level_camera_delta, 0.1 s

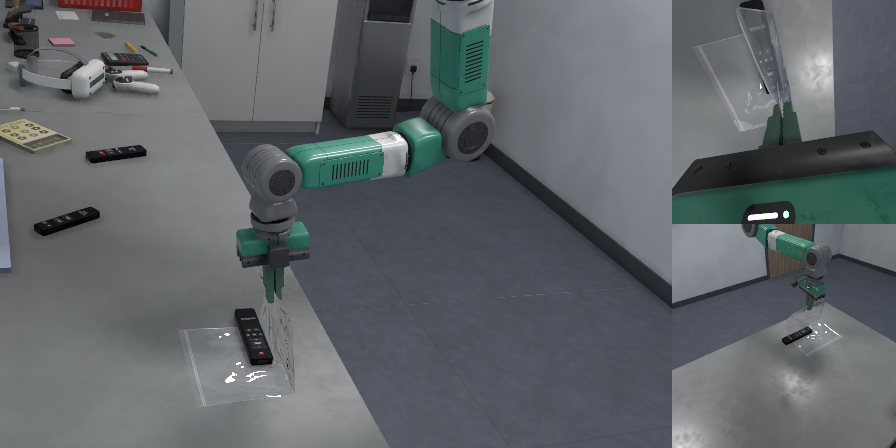R -5 723 1151, 11 99 3, 94 -12 31, 2. Base. Camera 1612, 6 45 89, 99 -14 0

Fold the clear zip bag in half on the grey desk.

R476506493507500480501 B500500500
